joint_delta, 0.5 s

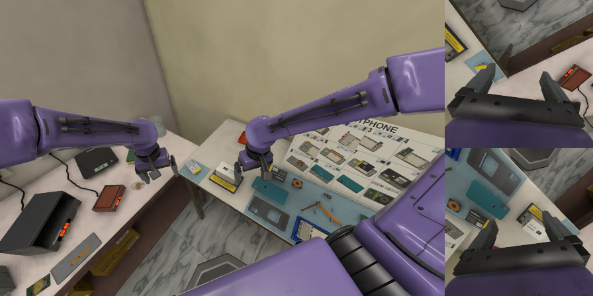R joints 169 20 13 134 -18 -52 48, 368 -212 164, 0 0 -100, 0 100 0, 94. L joints 150 -6 20 104 7 -54 40, 477 99 144, 0 0 -100, 0 100 0, 94. Torso joints 714. Base. Head -18 48. Camera 127 -25 629, 64 -21 -74, -31 -95 0

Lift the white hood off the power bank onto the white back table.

R502498502502500501502500 L504502500507498504498500 B527499473
